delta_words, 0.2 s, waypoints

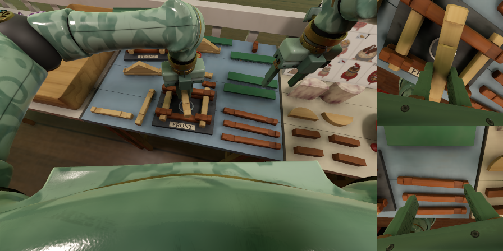R 271 312 272, 0 100 -1, 100 0 3, 72. L -14 371 271, 0 100 -1, 99 0 14, 23. Base. Camera 1323, 0 92 39, 100 0 0

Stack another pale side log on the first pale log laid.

R right 0 L right 39 down 6 near 3 cw 9 close 23 B500500500
